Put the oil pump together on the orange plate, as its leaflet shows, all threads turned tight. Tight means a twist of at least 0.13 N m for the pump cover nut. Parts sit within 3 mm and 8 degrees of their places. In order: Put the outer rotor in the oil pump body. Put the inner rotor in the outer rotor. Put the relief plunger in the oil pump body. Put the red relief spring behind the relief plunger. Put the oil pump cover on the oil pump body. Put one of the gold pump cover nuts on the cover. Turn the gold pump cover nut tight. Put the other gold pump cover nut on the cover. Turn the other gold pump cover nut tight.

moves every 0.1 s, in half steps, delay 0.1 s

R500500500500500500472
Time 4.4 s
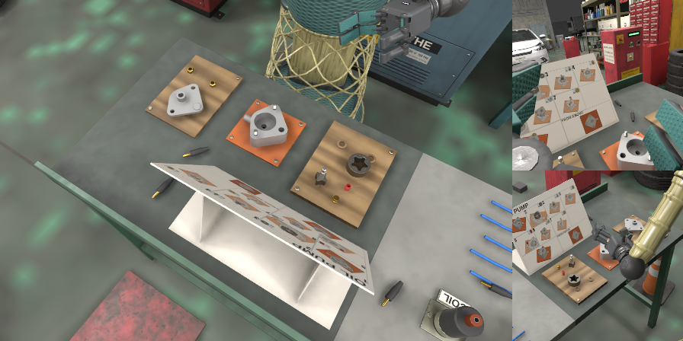C563 R551631389414507449455540580112e532542471

R503510492509498496500
R506526483524494490500
R510544470541488484500
R512558461552482479500
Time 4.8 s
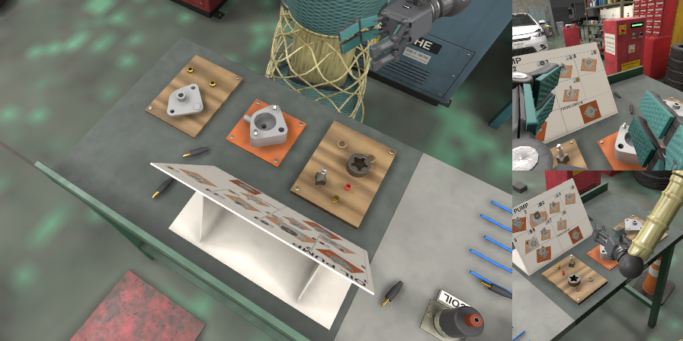C563 R552636386418521448454529584084e525544467

R514562454557476475500
R516564453557472475500
R516566455554466474500
R518568454552462473500
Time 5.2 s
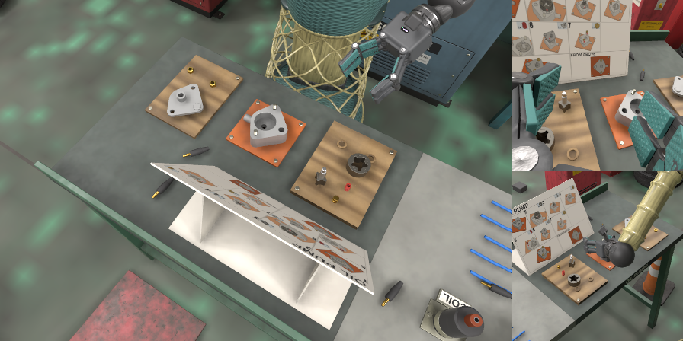C563 R556650377435556449441504580084e505552455

R516566455547458473500
R516566453543454472500
R518566454538450470500
R518566454535446469500
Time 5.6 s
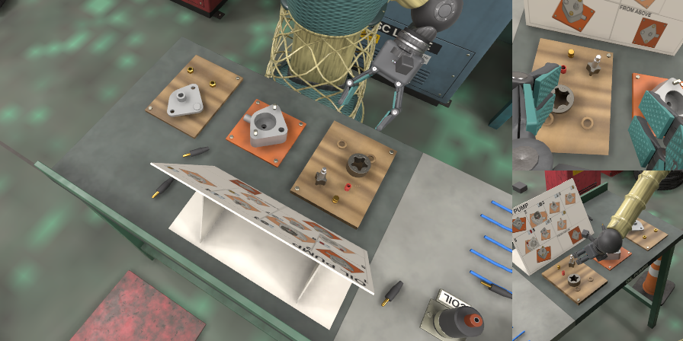C563 R560664367464582455418495557084e484567444

R518566454531446468500
R516564455525446466500
R515556462518452469500
R510542472510462477500
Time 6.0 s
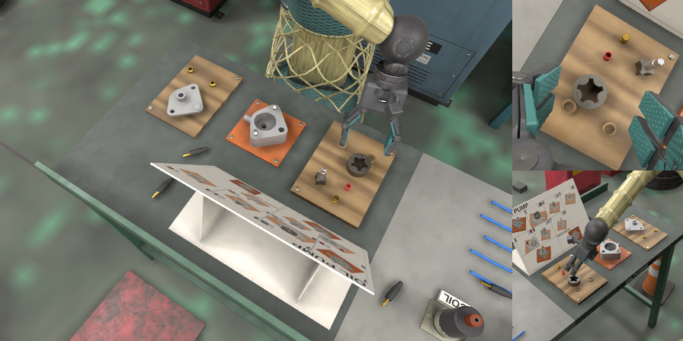C563 R564677358500594466403508522084e464588436

R509524484505476485500
hold
R502502499
hold
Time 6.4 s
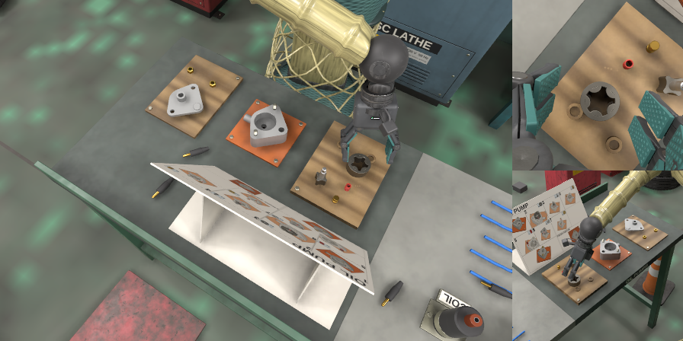C563 R565680356509594468402514512084e460595434

R500500500500500500486
R500506500507500501500
R501518502517500504500
R501530502527500509500
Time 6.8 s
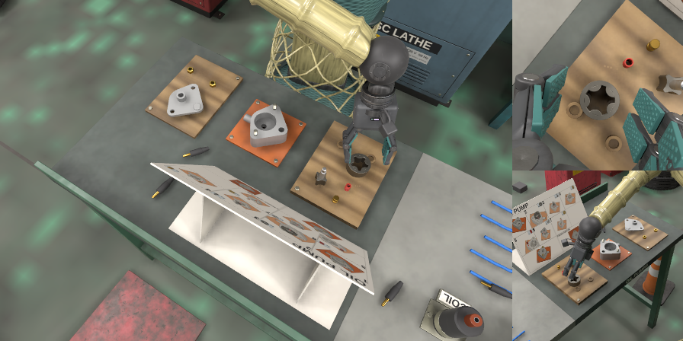C563 R565681356508596474402512513070e461596432

R500540504537500511500
R500540506536502509500
R501536504527502509500
R501530502515500505500
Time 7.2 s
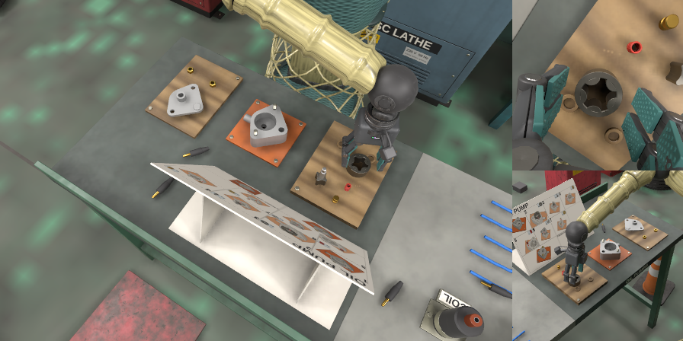C563 R565690356501600497401501515070e469603426

R501528502
R498520501
R500508500500500500500
hold
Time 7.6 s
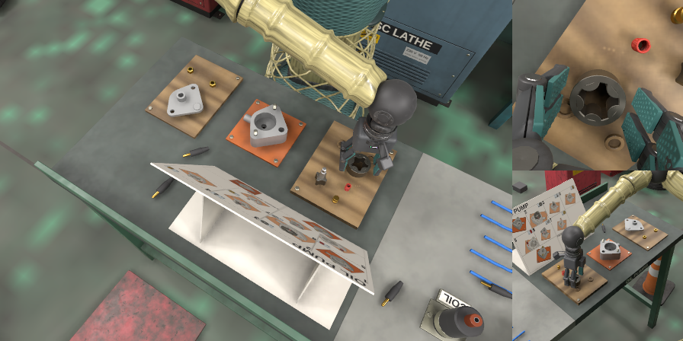C563 R565694357500600500401500515070e469606424

hold
R500500500500500500460
R498500501500500500460
R500500500500500500460
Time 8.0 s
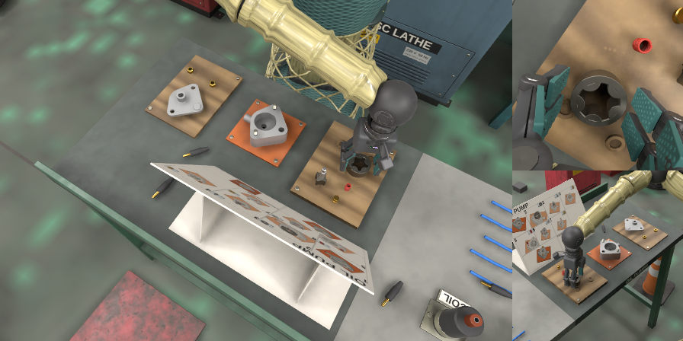C563 R565694357500600500401500515054e470606424

R500500500500500500460
R500498500500500500490
R491488506500498500490
R475472512500496500490
R448462527500492500500e447482530
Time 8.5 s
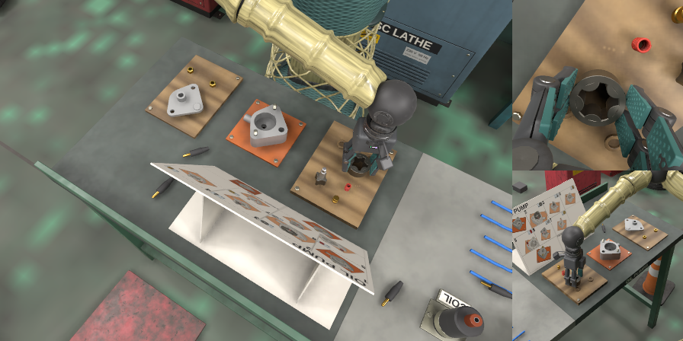C563 R563693357500600500401500514054e467605426

R422464542500488500500e420486543
R405470548500484500500
R402476550500484500500
R400476551501484502500
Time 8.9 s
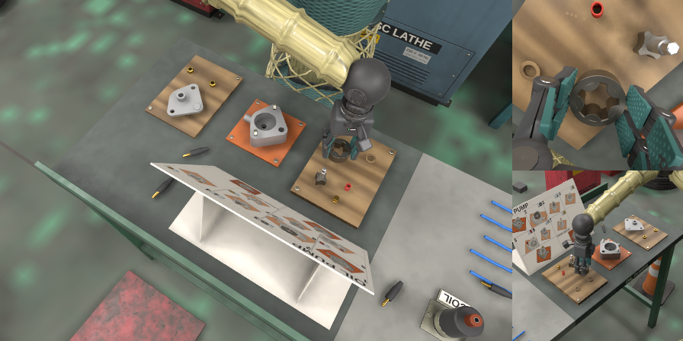C563 R546686366501600499400501504054e448602437

R402476552503484501500
R400476553503484501500
R400476551503484501500
R405478548502484499500e421508572
